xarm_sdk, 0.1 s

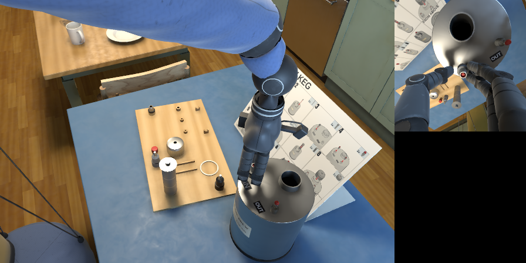R 870 -243 243, 0 0 -100, -52 -85 0, 27, tips 0 -26 176, 15 24 178, -15 24 178. Base. Camera 651 -658 845, 13 67 -73, 98 -19 0
arm.set_servo_cartesian([869.5, -243.4, 243.1, 179.9, 0.1, -31.5])
arm.set_gripper_position(153)
arm.move_thumb(0.0, -25.7, 176.3)
arm.move_index(15.2, 24.4, 177.9)
arm.move_middle(-15.2, 24.1, 178.3)
base.move(0.0, 0.0, 0.0)

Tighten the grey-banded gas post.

arm.set_servo_cartesian([868.9, -243.1, 242.6, 180.0, 0.2, -7.4])
arm.move_thumb(0.0, -25.8, 176.3)
arm.move_index(15.2, 23.9, 177.8)
arm.move_middle(-15.2, 24.0, 178.4)
base.move(0.0, 0.1, 0.0)
